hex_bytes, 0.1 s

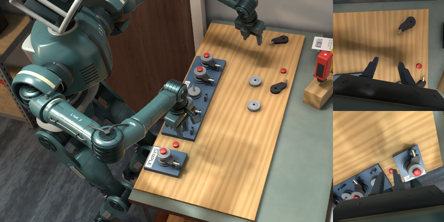R -103 1270 998, 1 100 0, -58 0 -81, 24. L 192 1272 1444, 15 96 22, 79 1 -61, 55. Base. Camera 1390, -9 75 65, 99 12 0

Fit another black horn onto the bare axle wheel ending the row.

800800800800800800C8C80080080080080080080A7FA83F796
